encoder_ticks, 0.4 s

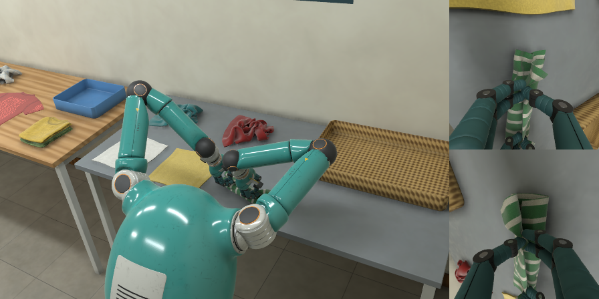R joints 132 51 -82 136 80 -94 -55, 414 -62 49, 44 -8 -89, -88 17 -45, 0, tips 0 -6 142, 12 5 144, -12 6 144. L joints 168 53 -124 136 -98 50 103, 435 63 53, 43 -8 -90, 88 -17 44, 0, tips 0 4 143, 12 -5 144, -12 -6 145. Torso joints 332. Base. Camera -733 -715 1153, 69 46 -56, 50 -86 -10
3553,2630,1111,3594,2960,982,1417,0,0,-6,142,12,5,144,-12,6,144,3955,2654,635,3599,931,2612,3224,0,0,4,143,12,-5,144,-12,-6,145,332,0,0,2048

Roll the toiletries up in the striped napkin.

3545,2644,1105,3549,2944,997,1360,0,0,11,132,12,-8,138,-12,-8,138,3940,2656,621,3549,943,2598,3168,0,0,-13,132,12,9,137,-12,9,137,332,-24,0,2047
